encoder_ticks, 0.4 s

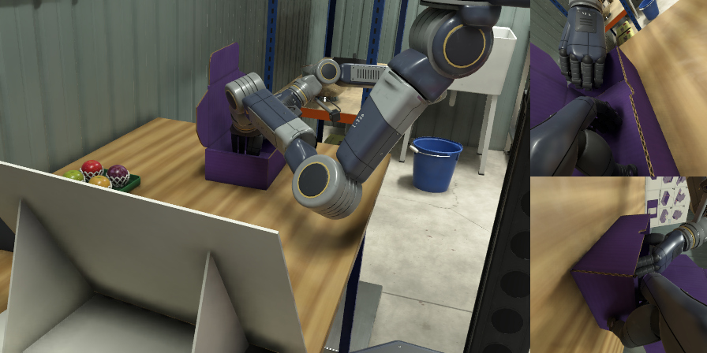R joints 66 47 -94 99 70 -40 -88, 524 -121 828, 72 5 -69, -8 100 -1, 4, tips 18 40 123, 21 58 124, 4 59 124, -12 59 121, -28 58 109. L joints 28 37 -61 86 55 -72 -40, 481 16 799, 5 -1 -100, -28 96 -2, 60, tips 15 -8 124, 21 -83 125, 4 -83 125, -13 -85 122, -27 -87 109. Torso joints 538. Base. Camera 30 1141 1280, 32 -87 -38, -93 -37 6
2798,2583,977,3170,2840,1589,1048,4,18,40,123,21,58,124,4,59,124,-12,59,121,-28,58,109,2369,2473,1357,3031,2671,1225,1596,60,15,-8,124,21,-83,125,4,-83,125,-13,-85,122,-27,-87,109,538,0,0,2048

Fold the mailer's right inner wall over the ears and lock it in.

2797,2588,983,3181,2838,1582,1064,0,16,73,105,20,46,119,4,49,120,-11,52,118,-27,58,109,2366,2469,1349,3016,2658,1230,1594,59,15,-9,124,21,-84,125,4,-84,125,-13,-85,122,-27,-86,109,537,0,0,2048
